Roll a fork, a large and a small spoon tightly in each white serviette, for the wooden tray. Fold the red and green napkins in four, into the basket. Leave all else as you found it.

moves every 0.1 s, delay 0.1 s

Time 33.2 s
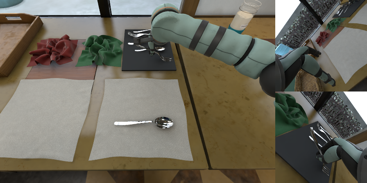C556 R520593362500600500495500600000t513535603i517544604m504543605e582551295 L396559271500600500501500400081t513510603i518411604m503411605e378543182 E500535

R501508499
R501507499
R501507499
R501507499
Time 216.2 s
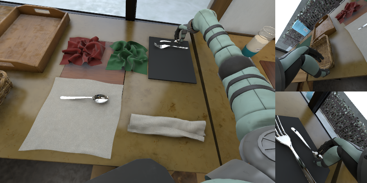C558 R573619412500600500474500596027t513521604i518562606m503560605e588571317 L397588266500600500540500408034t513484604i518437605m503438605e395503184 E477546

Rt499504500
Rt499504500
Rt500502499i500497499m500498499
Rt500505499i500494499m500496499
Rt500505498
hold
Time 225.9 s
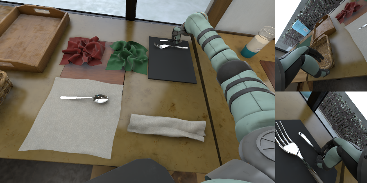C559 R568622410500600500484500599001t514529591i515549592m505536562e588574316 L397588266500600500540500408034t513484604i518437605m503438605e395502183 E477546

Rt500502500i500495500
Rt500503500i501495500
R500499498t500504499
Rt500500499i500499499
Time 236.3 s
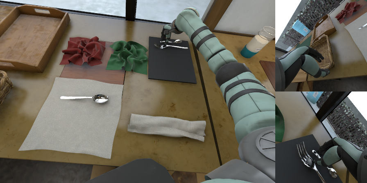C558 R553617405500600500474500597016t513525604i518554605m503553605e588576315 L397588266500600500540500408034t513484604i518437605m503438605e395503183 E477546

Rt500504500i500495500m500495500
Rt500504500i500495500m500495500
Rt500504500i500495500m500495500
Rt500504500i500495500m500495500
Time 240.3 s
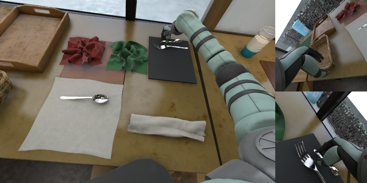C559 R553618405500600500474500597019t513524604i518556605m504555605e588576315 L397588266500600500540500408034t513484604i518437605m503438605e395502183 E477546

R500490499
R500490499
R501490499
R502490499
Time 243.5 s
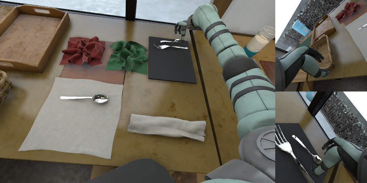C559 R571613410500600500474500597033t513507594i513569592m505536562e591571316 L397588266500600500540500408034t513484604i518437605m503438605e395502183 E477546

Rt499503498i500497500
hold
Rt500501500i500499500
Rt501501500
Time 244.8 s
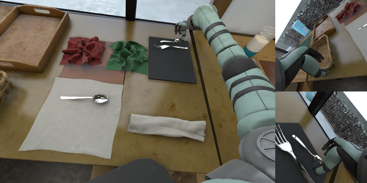C559 R571614410500600500474500597026t513513591i513566592m505536562e590571316 L397588266500600500540500408034t513484604i518437605m503438605e395502183 E477546

R501501498
R500501499
hold
hold
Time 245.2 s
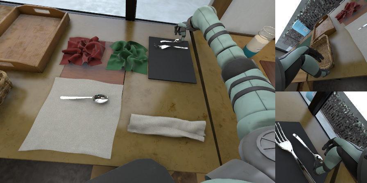C559 R571615410500600500474500597026t513513591i513566592m505536562e590572316 L397588266500600500540500408034t513484604i518437605m503438605e395502183 E477546

hold
R502499499
R503501500
R503502500
R503503500
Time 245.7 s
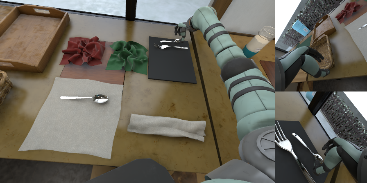C559 R571616411500600500474500597026t513513591i513566592m505536562e589572316 L397588266500600500540500408034t513484604i518437605m503438605e395502183 E477546

R503503500
R503502500
R503502500
R502503500
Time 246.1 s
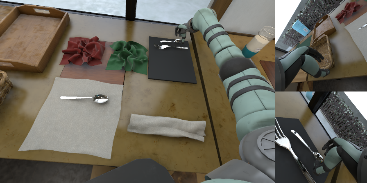C559 R573618411500600500474500597026t513513591i513566592m505536562e588571316 L397588266500600500540500408034t513484604i518437605m503438605e395502183 E477546

R501503499
R500502499
R500502499
R500502499
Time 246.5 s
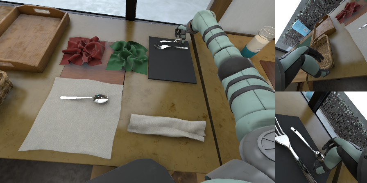C559 R573620412500600500474500597026t513513591i513566592m505536562e587572317 L397588266500600500540500408034t513484604i518437605m503438605e395502183 E477546

R500502498
R500502498
hold
hold
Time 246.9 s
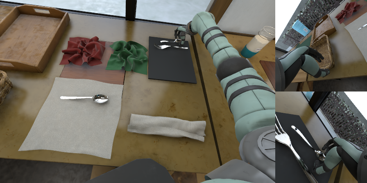C559 R573622412500600500474500597026t513513591i513566592m505536562e586572317 L397588266500600500540500408034t513484604i518437605m503438605e395502183 E477546

hold
Rt500505500i500495500
hold
Ri500495500
Ri501495500
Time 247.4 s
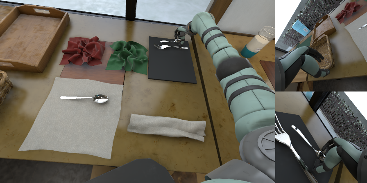C559 R573622412500600500474500597020t513517591i514561592m505536562e586572317 L397588266500600500540500408034t513484604i518437605m503438605e395502183 E477546

Ri501495500
Rt501501500i501495500
Rt501503500i501495500
Rt501504500i501495500
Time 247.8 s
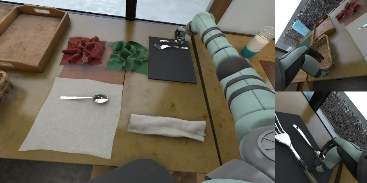C559 R573622412500600500474500597015t514519591i515556592m505536562e586572317 L397588266500600500540500408034t513484604i518437605m503438605e395502183 E477546

Rt500502500i500499500
Rt500502499i500498499m500500499
Rt500503498i500496498m500500497
hold
Rt500504499i501494498m500500497
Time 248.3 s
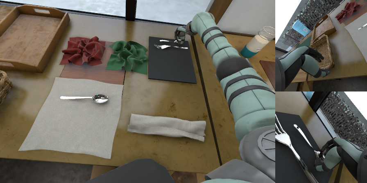C559 R573622412500600500474500597014t514520591i514556592m505536561e586572317 L397588266500600500540500408034t513484604i518437605m503438605e395502183 E477546

Rm500500497
hold
hold
Rt500504498m500500498
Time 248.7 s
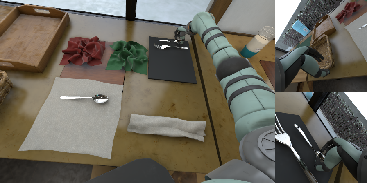C558 R573622412500600500474500597013t514520591i515556592m505537557e586572317 L397588266500600500540500408034t513484604i518437605m503438605e395502183 E477546

hold
hold
R500495498
R500492498
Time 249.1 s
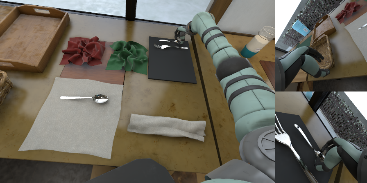C559 R573621412500600500474500597013t515520591i515556592m505537556e587572317 L397588266500600500540500408034t513484604i518437605m503438605e395502183 E477546

R501490499
R500489499t499504498i501493497m500501499
R500489498
R500490498
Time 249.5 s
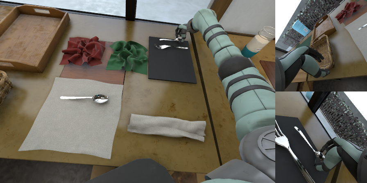C559 R573618412500600500474500597013t514521591i515556592m505537555e588571317 L397588266500600500540500408034t513484604i518437605m503438605e395502183 E477546

R500490499m500500498
R500491499
R500494498
hold
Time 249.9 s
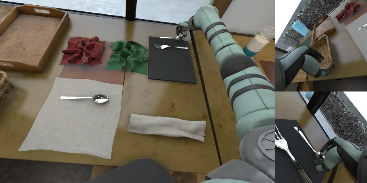C559 R573615412500600500474500597013t514521591i515556592m505537553e589570317 L397588266500600500540500408034t513484604i518437605m503438605e395502183 E477546

hold
R500494495
R499490492
R499488490
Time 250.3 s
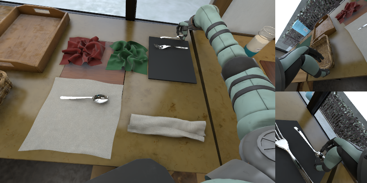C559 R573613410500600500474500597013t514521591i515556592m505537553e591571315 L397588266500600500540500408034t513484604i518437605m503438605e395502183 E477546

R498489489
R498491483500502500500
R497493477500504500500
R498494474500504500500
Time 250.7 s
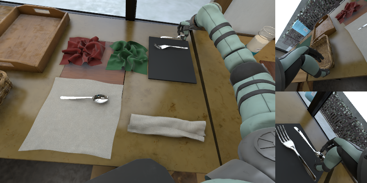C559 R572610403501600500477500597013t514521591i515556592m505537553e599572311 L397588266500600500540500408034t513484604i518437605m503438605e395502183 E477546

R498494472499504501500
R495496468499504501500e523498483
R493498464500503500500
R492499461500502500500
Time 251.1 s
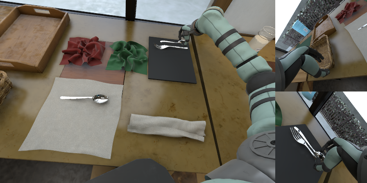C558 R570609390501600501483499599013t514521591i515556592m505537553e610572302 L397588266500600500540500408034t513484604i518437605m503438605e395503183 E477546

R492499461499502501500
R492498462499502501500
R492498462499502500500
R492499462499502500500
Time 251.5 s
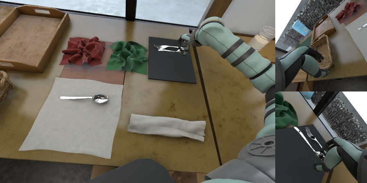C558 R566609374501600501486499599013t514521591i515556592m505537553e619570294 L397588266500600500540500408034t513484604i518437605m503438605e395503184 E477546

R493499462499502500500
R493498462499503500500
R492499461
R492498462499502501500
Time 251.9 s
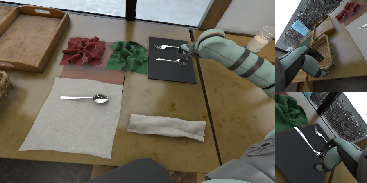C558 R563609357501600500489500599013t514521591i515556592m505537553e625567288 L397588266500600500540500408034t513484604i518437605m503438605e395503184 E477546

R492499463499502501500
R487499470500502500500e501503497
R482498477e495508505
R480498480
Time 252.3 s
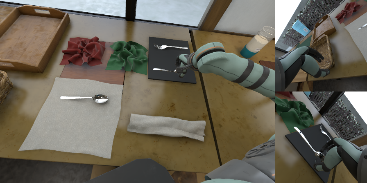C558 R557609344500600501492499600013t514521591i515556592m505537553e626567286 L397588266500600500540500408034t513484604i518437605m503438605e395503184 E477546

R480499480
R480499480
R479498480
R474499483499500500500
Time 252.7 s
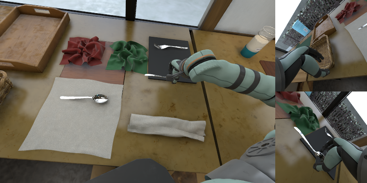C558 R549608335500600501492499600013t514521591i515556592m505537553e622570290 L397588266500600500540500408034t513484604i518437605m503438605e395503184 E477546

R468500486499501500500
R464499487
R466499488
R479499492
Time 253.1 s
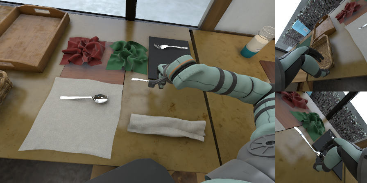C558 R534609329501600500493500600013t514521591i515556592m505537553e609579300 L397588266500600500540500408034t513484604i518437605m503438605e395503184 E477546

hold
hold
R501498499
hold
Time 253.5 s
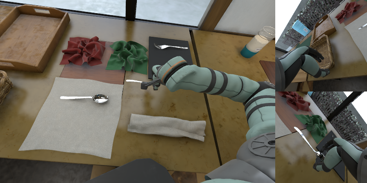C558 R532609329500600500493500600013t514521591i515556592m505537553e607580301 L397588266500600500540500408034t513484604i518437605m503438605e395503184 E477546

R498499499
R485499494500501500500
R471499489500502500500
R465499487e459515517
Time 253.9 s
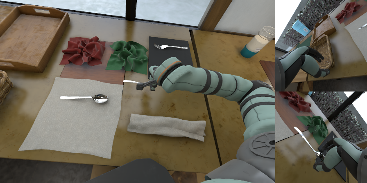C558 R526609326500600500495500600013t514521591i515556592m505537553e599583305 L397588266500600500540500408034t513484604i518437605m503438605e395503184 E477546

R464499487500501500500e458510517
R464499487e459496522
R465499487500501501500e460483525
R465499487500501501500e459475525
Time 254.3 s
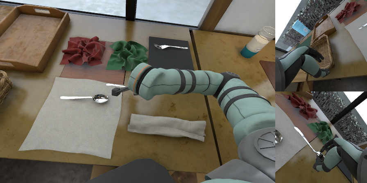C558 R510610321501600500496500600013t514521591i515556592m505537553e582581314 L397588266500600500540500408034t513484604i518437605m503438605e396502184 E477546

R465499486500501501500e457473522
R465499486t498503499i501492496e455473518
R465498487499502500500e454471514
R464498486e449450514
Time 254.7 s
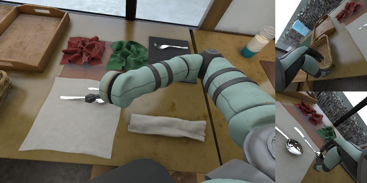C559 R494610315501600500498500600014t513520592i514555592m505537553e562568323 L397588266500600500540500408034t513484604i518437605m503438605e396502184 E477546

R464499485e439417510
R465499487500501501500e435409496
R468497489e445437485
R474498492e466476487
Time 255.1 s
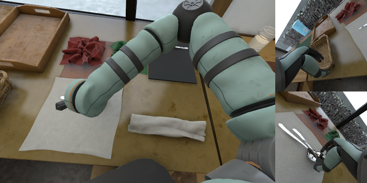C558 R479611310501600501500499600014t513520592i514555592m505537553e535536322 L397588266500600500540500408034t513484604i518437605m503438605e396503184 E477546

R482502494
R485504494
R486505494
R485504494
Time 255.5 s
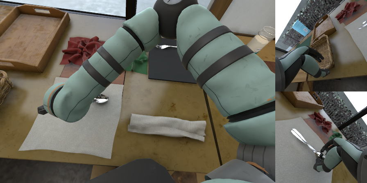C559 R470613307500600500500500600014t513520592i514555592m505537553e527536318 L397588266500600500540500408034t513484604i518437605m503438605e396502184 E477546

R486504494
R492506496t500504498
R498507498
R501506500
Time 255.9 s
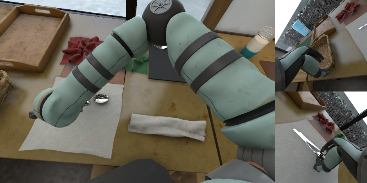C558 R466616305500600500500500600014t513520592i514555592m505537553e523539316 L397588266500600500540500408034t513484604i518437605m503438605e396502184 E477546

R502506500
R502507499
R501507499
R501505499
